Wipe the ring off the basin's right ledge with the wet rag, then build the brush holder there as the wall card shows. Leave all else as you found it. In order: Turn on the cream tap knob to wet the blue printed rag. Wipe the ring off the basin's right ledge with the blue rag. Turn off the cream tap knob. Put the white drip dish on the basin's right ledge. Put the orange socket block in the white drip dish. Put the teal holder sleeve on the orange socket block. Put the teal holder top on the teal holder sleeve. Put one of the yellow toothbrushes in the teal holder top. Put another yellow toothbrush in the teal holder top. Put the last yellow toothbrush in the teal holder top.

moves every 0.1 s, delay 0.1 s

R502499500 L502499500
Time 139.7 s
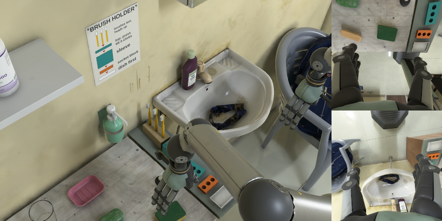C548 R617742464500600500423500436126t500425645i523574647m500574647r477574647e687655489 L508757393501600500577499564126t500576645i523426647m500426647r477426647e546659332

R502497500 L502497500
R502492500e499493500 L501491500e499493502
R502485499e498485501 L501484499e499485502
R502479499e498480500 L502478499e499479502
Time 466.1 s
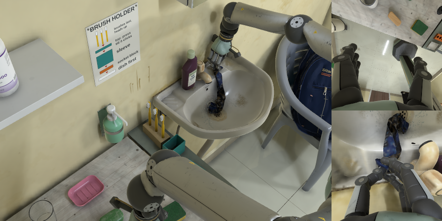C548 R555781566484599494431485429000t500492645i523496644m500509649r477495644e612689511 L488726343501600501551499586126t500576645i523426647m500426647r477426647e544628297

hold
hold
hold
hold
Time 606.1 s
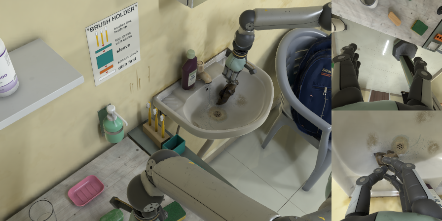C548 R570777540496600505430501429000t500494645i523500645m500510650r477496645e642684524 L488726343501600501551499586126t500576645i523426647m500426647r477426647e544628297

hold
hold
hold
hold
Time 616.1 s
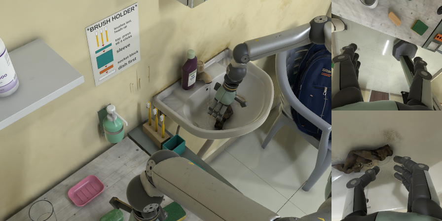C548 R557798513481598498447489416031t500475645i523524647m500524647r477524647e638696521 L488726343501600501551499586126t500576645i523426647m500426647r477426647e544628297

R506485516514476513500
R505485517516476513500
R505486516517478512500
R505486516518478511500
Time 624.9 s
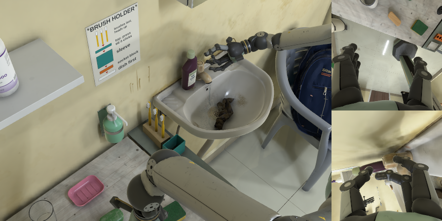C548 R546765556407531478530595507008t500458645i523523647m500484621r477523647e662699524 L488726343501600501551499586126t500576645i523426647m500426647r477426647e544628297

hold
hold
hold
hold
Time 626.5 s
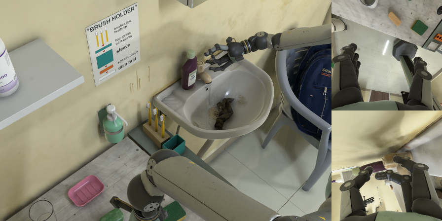C548 R546765556407531478530595507008t500458645i523523647m500484621r477523647e662699524 L488726343501600501551499586126t500576645i523426647m500426647r477426647e544628297

hold
hold
hold
hold
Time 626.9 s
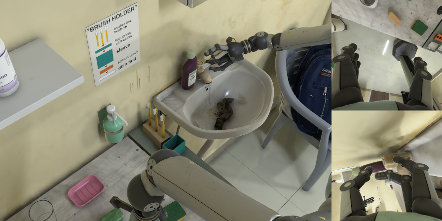C548 R546765556407531478530595507008t500458645i523523647m500484621r477523647e662699524 L488726343501600501551499586126t500576645i523426647m500426647r477426647e544628297

hold
hold
hold
hold
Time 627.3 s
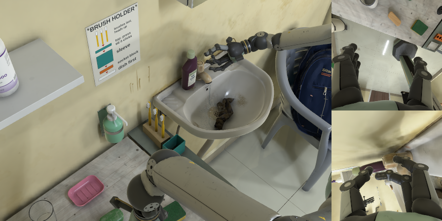C548 R546765556407531478530595507008t500458645i523523647m500484621r477523647e662699524 L488726343501600501551499586126t500576645i523426647m500426647r477426647e544628297

hold
hold
hold
hold
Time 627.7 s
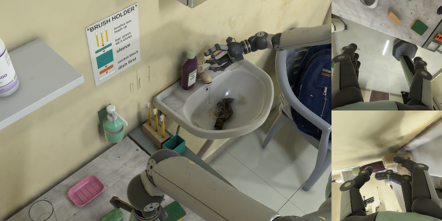C548 R546765556407531478530595507008t500458645i523523647m500484621r477523647e662699524 L488726343501600501551499586126t500576645i523426647m500426647r477426647e544628297

hold
hold
hold
hold
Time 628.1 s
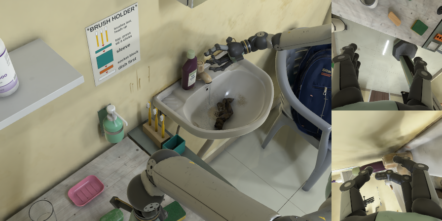C548 R546765556407531478530595507008t500458645i523523647m500484621r477523647e662699524 L488726343501600501551499586126t500576645i523426647m500426647r477426647e544628297

hold
hold
hold
hold
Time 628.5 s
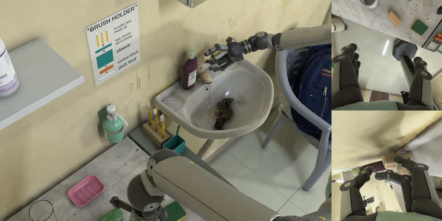C548 R546765556407531478530595507008t500458645i523523647m500484621r477523647e662699524 L488726343501600501551499586126t500576645i523426647m500426647r477426647e544628297

hold
hold
hold
R496498498500499500500
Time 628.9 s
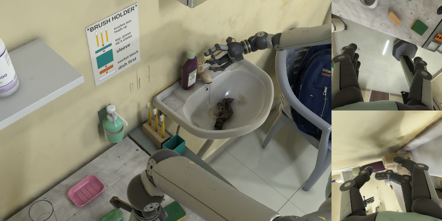C548 R546765556407531478530595507008t500458645i523523647m500484621r477523647e662699524 L488726343501600501551499586126t500576645i523426647m500426647r477426647e544628297

R491498496501498500500
R489498496501498500500
R491499497500498500500
R493498497
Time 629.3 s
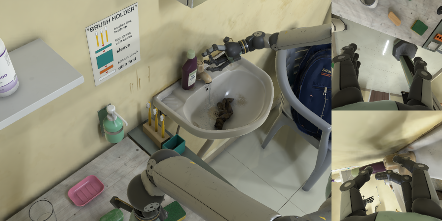C548 R543765555408531476530595508008t500458645i523523647m500484621r477523647e659700524 L488726343501600501551499586126t500576645i523426647m500426647r477426647e544628297

R495498498500499500500
R495498497
R495499497
R495499497
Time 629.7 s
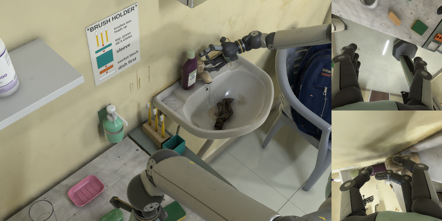C548 R540765554408531474530595508008t500458645i523523646m500484621r477523646e656701523 L488726343501600501551499586126t500576645i523426647m500426647r477426647e544628297

R494499497i500501500
R493498496i500502501r500500501
R492498496
Ri500503502r500500502
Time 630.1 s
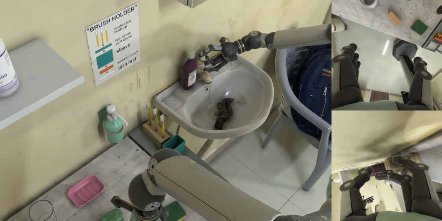C548 R540765554409532475531595508008t500458645i523522646m500484621r477523646e655701523 L488726343501600501551499586126t500576645i523426647m500426647r477426647e544628298

Ri500502502
R492498496500503502500
R492498495500507502500
R492498495500508502500i500502501r500501500
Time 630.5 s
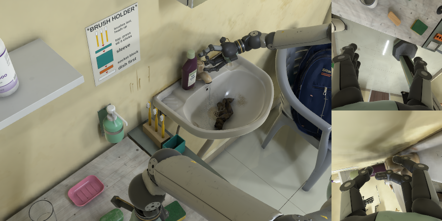C548 R540765554408532476531595508008t500458645i523522646m500484621r477523647e656700524 L489726344500600501551499586126t500576645i523426647m500426647r477426647e544628298

R492498495500508502500
R491498495500508501500i500504500r500500499
R492497495500508501500i500505500
R492497495501508502500i500506501r500499502
